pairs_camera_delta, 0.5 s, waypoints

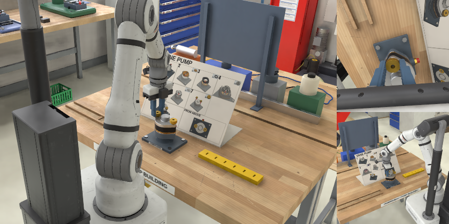R -43 0 1501, -3 88 47, 78 -27 56, 26. Base. Camera 1675, 3 -88 -47

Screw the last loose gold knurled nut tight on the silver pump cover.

position x=+0 y=-1 z=+1 rotation rx=+0.0 ry=+7.3 rz=+4.2 grip=+15 | base forward=+0 left=+0 turn_left=+0.0
